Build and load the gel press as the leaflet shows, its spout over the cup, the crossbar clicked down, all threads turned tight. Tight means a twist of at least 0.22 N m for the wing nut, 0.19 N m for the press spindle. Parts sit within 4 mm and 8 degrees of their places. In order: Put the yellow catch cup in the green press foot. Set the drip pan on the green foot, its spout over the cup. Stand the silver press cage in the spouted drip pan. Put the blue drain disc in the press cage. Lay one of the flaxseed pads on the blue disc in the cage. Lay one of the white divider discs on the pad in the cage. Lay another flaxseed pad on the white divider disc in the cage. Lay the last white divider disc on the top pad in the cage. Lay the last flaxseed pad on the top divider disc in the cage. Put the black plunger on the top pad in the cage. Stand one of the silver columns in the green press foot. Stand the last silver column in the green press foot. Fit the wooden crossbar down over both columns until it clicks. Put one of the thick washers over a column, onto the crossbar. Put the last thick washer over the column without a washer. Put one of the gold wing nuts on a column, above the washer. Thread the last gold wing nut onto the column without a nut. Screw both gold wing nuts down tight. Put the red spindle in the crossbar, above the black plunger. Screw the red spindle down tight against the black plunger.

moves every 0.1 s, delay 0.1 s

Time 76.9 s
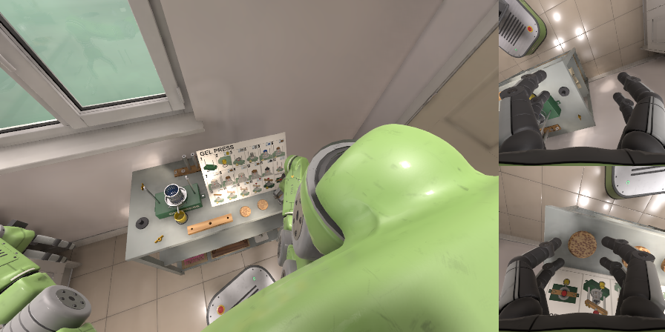C553 R545699354500600500416500445059t519462646i518538646m482538646r482462646e533632278 L346646280500600500400500510107t518562647i518439647m482438647r482562646e409606241

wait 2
R500499500
hold
R500501499
R500505499
R500509499
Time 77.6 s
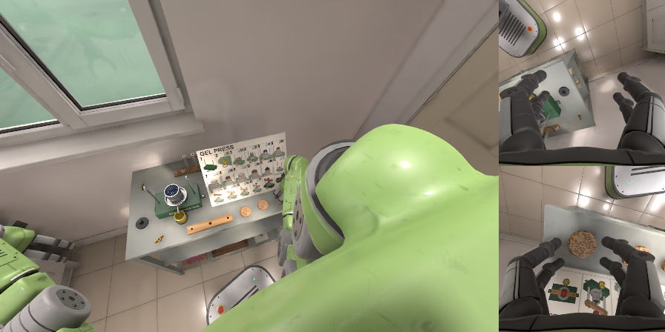C553 R545700354500600500416500445059t519462646i518538646m482538646r482462646e533632278 L346646280500600500400500510107t518562647i518439647m482438647r482562646e409606241

R500512500
R500514499
R500512499
R500508499
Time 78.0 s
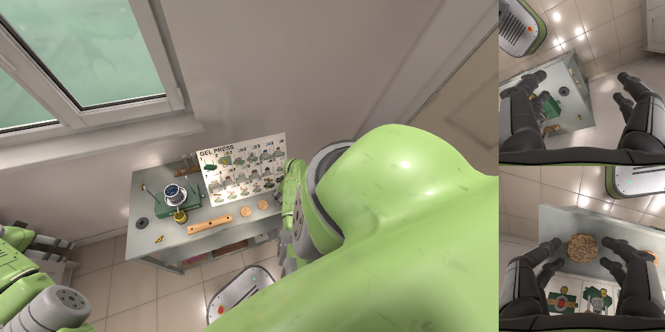C553 R545706354500600500416500445059t519462646i518538646m482538646r482462646e533634279 L346646280500600500400500510107t518562647i518439647m482438647r482562646e409606241

hold
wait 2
R501500499
hold
R501500499
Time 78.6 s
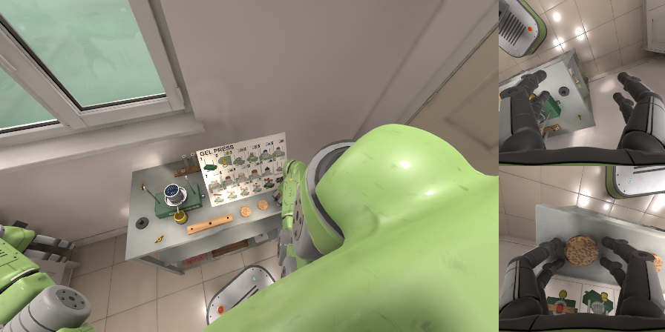C553 R545707354500600500416500445059t519462646i518538646m482538646r482462646e533634279 L346646280500600500400500510107t518562647i518439647m482438647r482562646e409606241

R501500498
hold
R501500499
hold
Rt500501500i500498500m500498500r500502500
R501499500t500507500i500493500m500493500r500507500
